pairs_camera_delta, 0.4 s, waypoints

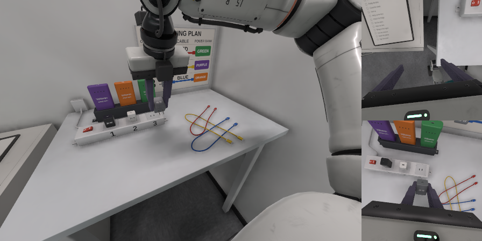R -72 -51 386, -16 57 80, 90 -24 35, 34. L -413 105 122, 0 83 56, 85 -30 44, 128. Base. Head -32 34. Camera 290, 0 -83 -56

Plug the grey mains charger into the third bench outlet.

R: position x=-10 y=-22 z=+0 rotation rx=+22.3 ry=-6.0 rz=+9.0 grip=-34 | L: position x=+0 y=+0 z=+0 rotation rx=+0.0 ry=+0.0 rz=+0.1 | base forward=+0 left=+0 turn_left=+0.0
